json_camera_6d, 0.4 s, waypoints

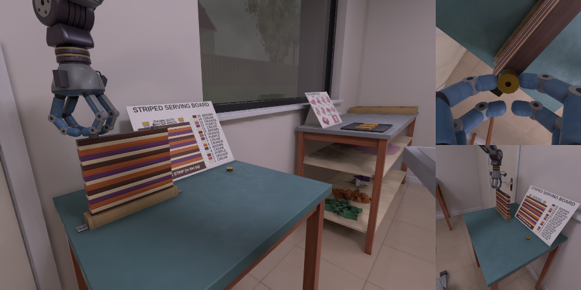R -287 -19 471, 5 97 22, 99 -2 -10, 22, tips 18 -19 131, 18 19 131, -18 11 128, -18 -11 128. Base. Camera 1132, -4 -97 -23
{"arm": {"position": [-0.287, -0.019, 0.471], "rotation": [0.091, -0.221, 0.971, 0.995, -0.025, -0.099], "gripper": 0.022, "thumb": [0.018, -0.019, 0.131], "index": [0.018, 0.019, 0.131], "middle": [-0.018, 0.011, 0.128], "ring": [-0.018, -0.011, 0.128]}, "base": [0.000, 0.000, 0.000]}

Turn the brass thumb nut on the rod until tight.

{"arm": {"position": [-0.277, -0.018, 0.473], "rotation": [-0.484, -0.175, 0.857, 0.874, -0.144, 0.464], "gripper": 0.031, "thumb": [0.018, -0.023, 0.131], "index": [0.018, 0.023, 0.131], "middle": [-0.018, 0.020, 0.130], "ring": [-0.018, -0.021, 0.130]}, "base": [0.000, 0.000, 0.000]}
